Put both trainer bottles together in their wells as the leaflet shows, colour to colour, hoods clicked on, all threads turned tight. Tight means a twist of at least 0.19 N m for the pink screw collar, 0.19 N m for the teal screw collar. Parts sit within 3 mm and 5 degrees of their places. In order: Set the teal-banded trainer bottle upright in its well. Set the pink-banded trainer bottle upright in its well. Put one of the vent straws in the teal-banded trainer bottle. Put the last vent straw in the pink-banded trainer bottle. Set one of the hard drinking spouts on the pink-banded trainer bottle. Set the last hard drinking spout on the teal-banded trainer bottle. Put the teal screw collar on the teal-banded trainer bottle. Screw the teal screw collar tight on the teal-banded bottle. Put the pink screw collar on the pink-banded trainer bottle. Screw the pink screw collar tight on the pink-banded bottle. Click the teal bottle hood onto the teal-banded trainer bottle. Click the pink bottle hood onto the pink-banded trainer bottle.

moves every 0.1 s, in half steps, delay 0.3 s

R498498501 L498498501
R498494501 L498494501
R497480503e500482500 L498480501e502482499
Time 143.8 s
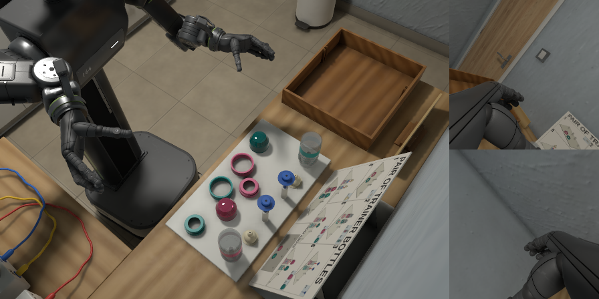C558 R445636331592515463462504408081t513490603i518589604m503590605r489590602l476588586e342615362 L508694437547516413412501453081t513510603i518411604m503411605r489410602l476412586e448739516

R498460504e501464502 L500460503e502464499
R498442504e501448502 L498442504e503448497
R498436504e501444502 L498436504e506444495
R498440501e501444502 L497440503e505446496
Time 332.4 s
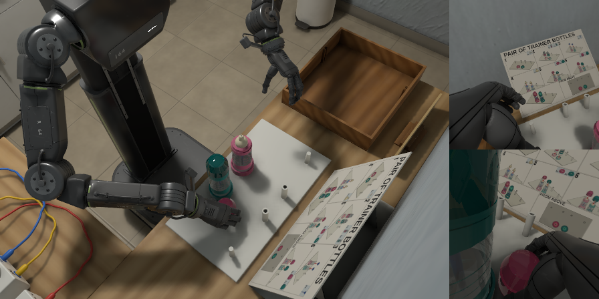C558 R485757359519590539590500456055t513504605i518571606m503573605r490568602l476557592e382704359 L523710420482587455421514559074t513504604i518418605m503418605r489418602l476417589e526658526

R499474502t504544483i499471493m501481496r500493499l500498500
R499446502i499470493m501480496r500492499l500495500
R499414502
R499390502m501482496r501493499e495458472
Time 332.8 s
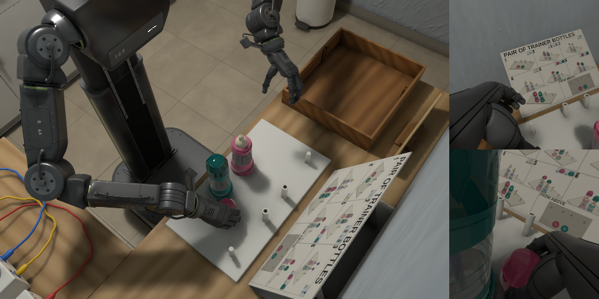C558 R485757359519590539590500456048t513512605i518572606m503573605r490569602l477570592e382704359 L523710420482587455421514559074t513504604i518418605m503418605r489418602l476417589e526658526

R497372500
R499362502t501543482r501493499
R499360502
R500364503
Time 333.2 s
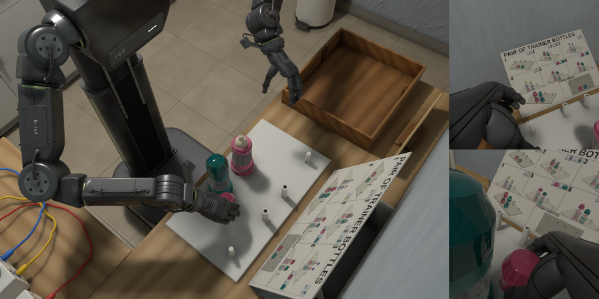C558 R485742359519590538590500456046t515511605i517570605m503570605r489565602l477565592e380698355 L523710420482587455421514559074t513504604i518418605m503418605r489418602l476417589e526658526

R502376513
R508394528
R516426556
R525458582t500543483m501484496
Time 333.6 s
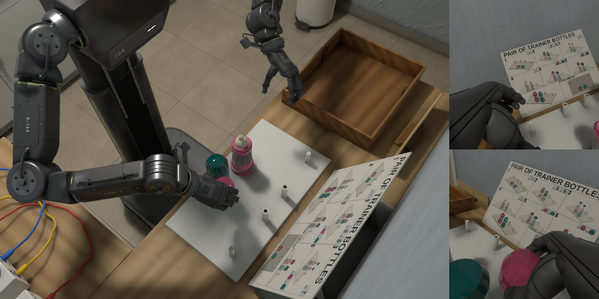C558 R485716359519590538590500456046t515511604i517570605m503570605r490565602l477565592e381690351 L523710420482587455421514559074t513504604i518418605m503418605r489418602l476417589e526658526

R532488607
R538508619
R538518622
R536522615e570524523
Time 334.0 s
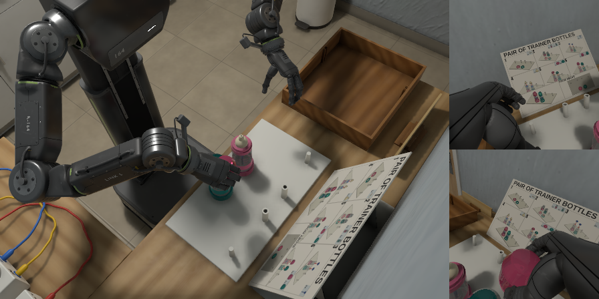C558 R488707369519590538590500456046t514511604i517570605m503570605r490565602l477565592e388690350 L523710420482587455421514559074t513504604i518418605m503418605r489418602l476417589e526658526

R527524594e556506514
R520522569t500544483i501473494e542500510
R510516540
hold
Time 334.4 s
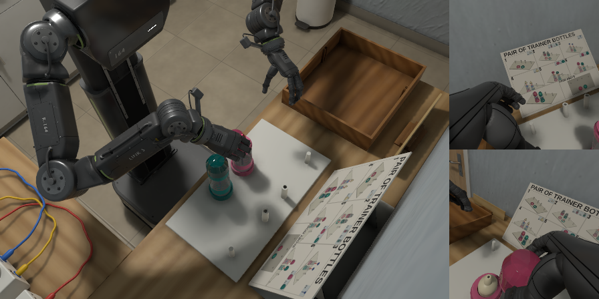C558 R495710389519590539590500456046t514511604i517570605m503570605r489565602l477565592e400695354 L523710420482587455421514559074t513504604i518418605m503418605r489418602l476417589e526658526

Rt501541485i499475494m501484496
Rt500533490i499481496m500487497r500495499
R497498500t501532491i498482497
hold
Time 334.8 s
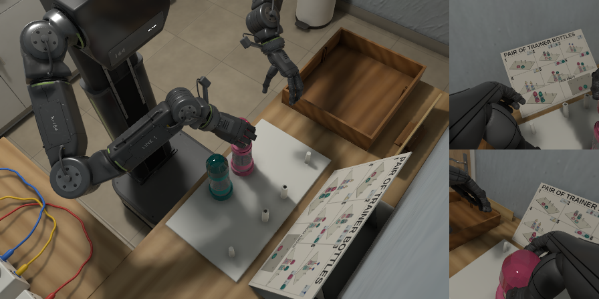C558 R497713396519590539590500456046t511511604i519569605m504570605r490566602l477565592e403695355 L523710420482587455421514559074t513504604i518418605m503418605r489418602l476417589e526658526

Rt503534492m500488498
R497500500
R499502502t504534491r501496499
R499510502499500502500t505537490i499482497
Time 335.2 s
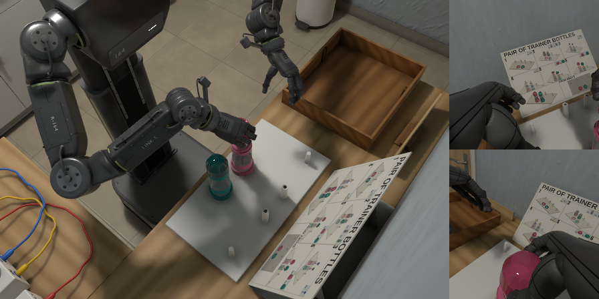C558 R497713396519590539590500456048t509509604i518569605m503570605r489565602l477565592e402695355 L523710420482587455421514559074t513504604i518418605m503418605r489418602l476417589e526658526

R499518502t506541487i499479496m501486497r501495499
R499530502t506545484i499476495m501485496
R499540502t506546482i499475494m500484496r501494499
R499546502
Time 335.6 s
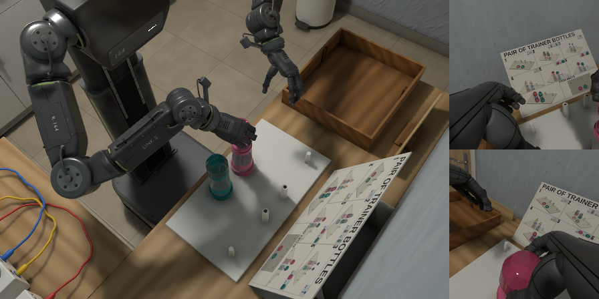C558 R497715396519591538590500456048t511509604i518569605m504570605r489565602l477565592e403696356 L523710420482587455421514559074t513504604i518418605m503418605r489418602l476417589e526658526

R497544500
R497538500
R497528500
R497522500
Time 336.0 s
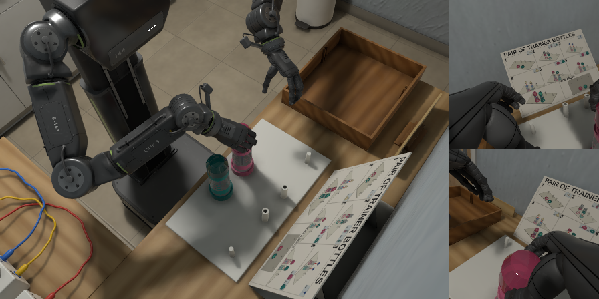C558 R497722396518591538590500456048t513509604i518569605m503570605r489565602l477565592e401699357 L523710420482587455421514559074t513504604i518418605m503418605r489418602l476417589e526658526

R497518500
R497520500
R497526500 L497500500
R499530502
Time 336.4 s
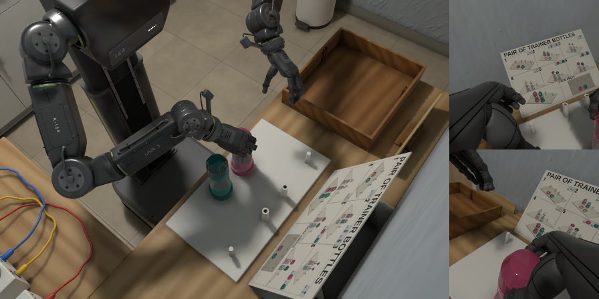C558 R497726396519591538590500456050t514508604i518570605m503570605r489565602l477565592e400700358 L523710420482587455421514559074t513504604i518418605m503418605r489418602l476417589e526658526

R499530502
R499524502
R499508504
R499496504
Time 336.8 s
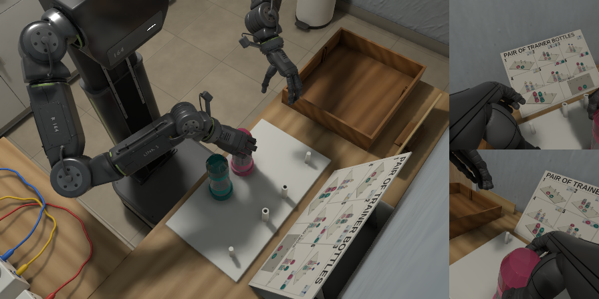C558 R497727396520590538590499456050t516507604i518570605m503571605r490564601l477565592e399701359 L523709420482587455421514559074t513504604i518418605m503418605r489418602l476417589e526658526

R499484504
R499480504
hold
hold
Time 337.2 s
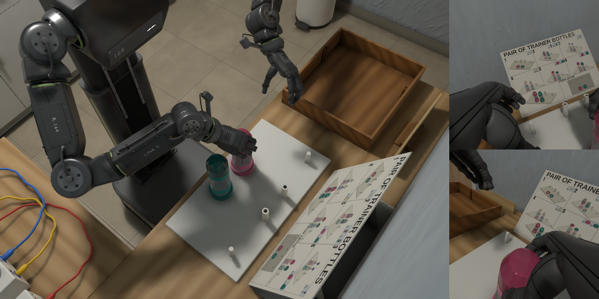C558 R497726396519591538590500456050t516507604i518570605m503571605r489564601l477565592e400701358 L523710420482587455421514559074t513504604i518418605m503418605r489418602l476417589e526658526

R496494502
Rt503548482m501484497r501494499
hold
hold
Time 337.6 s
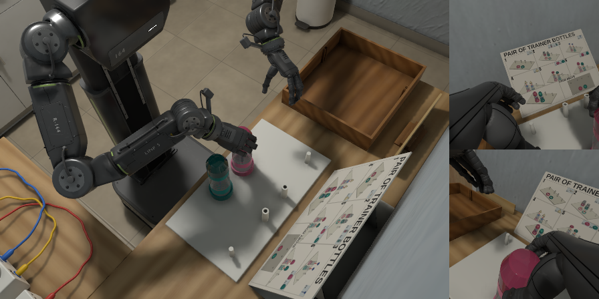C558 R497724396519591538590500456051t515507604i518570605m502571605r489564602l477565592e400700358 L523710420482587455421514559074t513504604i518418605m503418605r489418602l476417589e526658526

R497504500
R497508500
R497512500
R497510500t502538490i499479497m501488498r501496500
R497508500t500514499i500493500m500496500r500499500
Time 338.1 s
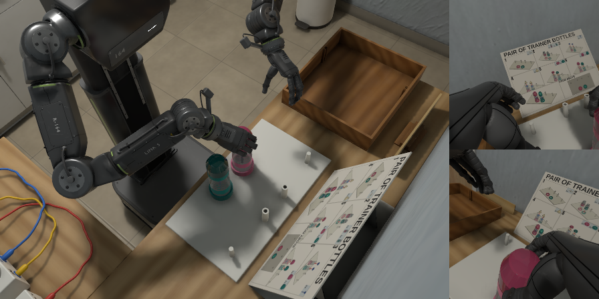C558 R497724396519591538590500456051t516508604i518571605m503571605r489564601l477565592e400700358 L523710420482587455421514559074t513504604i518418605m503418605r489418602l476417589e526658526

Rt500499500i500501500m500501500r500501500l500501500
Rt500499500i500501500m500501500r500501500l500502500
Rt500499500i500502500m500502500r500502500l500503500
R499500502t500499500i500502500m500502500r500503500l500503500
